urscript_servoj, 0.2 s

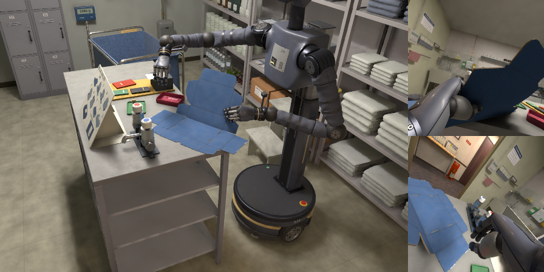R joints 69 48 -60 76 106 -60 -44, 644 -220 1024, 13 22 -97, 48 84 26, 6, tips 15 36 125, 21 57 125, 4 57 126, -12 58 122, -28 60 110. L joints -14 26 -41 125 105 29 -48, 416 29 933, 63 -70 -33, -74 -40 -54, 0, tips 16 -40 125, 22 -52 126, 4 -52 124, -12 -51 122, -29 -49 109. Torso joints 707. Base. Camera 1153 1306 1748, -36 -75 -55, -91 42 2
servoj([1.2106, 0.8382, -1.0413, 1.3259, 1.8552, -1.0431, -0.7625]) # right
rq_move(239) # right
set_thumb([0.015, 0.036, 0.125]) # right
set_index([0.021, 0.057, 0.125]) # right
set_middle([0.004, 0.057, 0.126]) # right
set_ring([-0.012, 0.058, 0.122]) # right
set_little([-0.028, 0.060, 0.110]) # right
servoj([-0.2472, 0.4606, -0.7168, 2.1890, 1.8325, 0.5145, -0.8304]) # left
rq_move(255) # left
set_thumb([0.016, -0.040, 0.125]) # left
set_index([0.022, -0.052, 0.126]) # left
set_middle([0.004, -0.052, 0.124]) # left
set_ring([-0.012, -0.051, 0.122]) # left
set_little([-0.029, -0.049, 0.109]) # left
set_torso([0.707])
set_base([0.000, 0.000, 0.0000])

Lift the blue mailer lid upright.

servoj([1.2104, 0.8370, -1.0407, 1.3254, 1.8555, -1.0424, -0.7625]) # right
set_index([0.021, 0.057, 0.126]) # right
servoj([-0.3045, 0.2680, -0.8080, 2.1472, 1.6661, 0.6725, -0.9053]) # left
set_thumb([0.020, -0.078, 0.103]) # left
set_index([0.018, -0.028, 0.114]) # left
set_middle([0.005, -0.045, 0.121]) # left
set_ring([-0.012, -0.049, 0.120]) # left
set_little([-0.028, -0.048, 0.109]) # left
set_base([0.000, 0.000, 0.0001])
